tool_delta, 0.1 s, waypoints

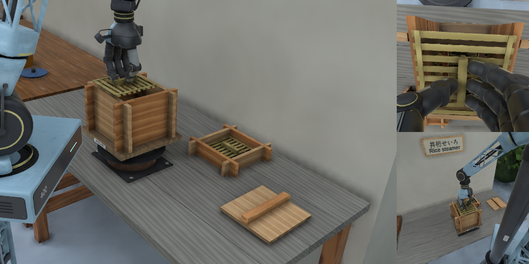R -199 524 1362, 1 100 1, -66 0 75, 9, tips 0 -18 175, 30 14 177, 0 14 178, -30 14 178. Base. Camera 847, 3 46 89, 100 -6 0

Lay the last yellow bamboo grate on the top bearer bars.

R486501505500500499491t500511496i500494498m500495498r500494498 B500500500
